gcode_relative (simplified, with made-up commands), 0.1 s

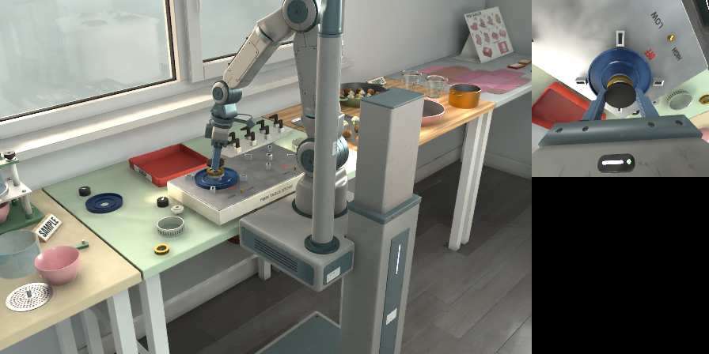R 387 119 122, 13 15 -98, -77 64 0, 54. Base. Camera -801 1013 795, 66 -61 -44, -69 -73 -1

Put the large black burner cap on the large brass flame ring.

G91 G1 X-0.3 Y0.3 Z-6.5 A0.0 B0.0 C0.0 S42.7
